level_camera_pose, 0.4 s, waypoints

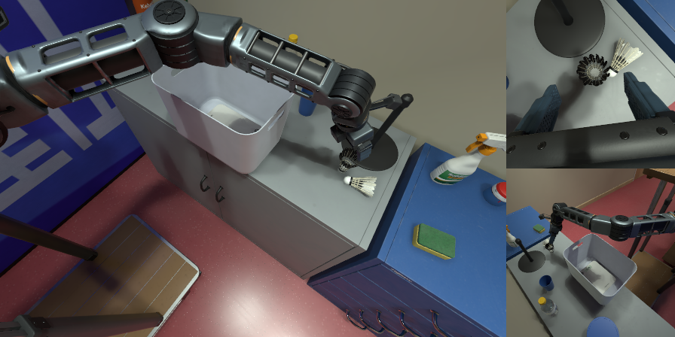R 284 501 385, 42 89 18, 38 1 -93, 86. Camera 1538, 3 86 51, 100 -3 0
R571625346542589518538501407086

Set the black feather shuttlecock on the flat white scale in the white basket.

R574632347542589518539500408086
